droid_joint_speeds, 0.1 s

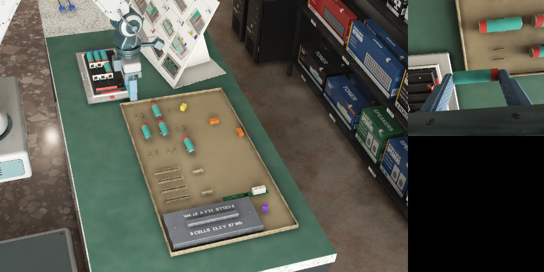R joints -7 26 5 121 -4 32 16, 478 83 74, 1 0 -100, -1 -100 0, 64. Torso joints 548. Base. Camera 219 -1300 1105, 25 71 -65, 95 -30 4

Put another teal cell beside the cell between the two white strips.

[-0.53, -0.01, 0.01, 0.01, -0.02, 0.00, 0.55, 0.51, 0.000, 0.000, 0.000, 0.00]
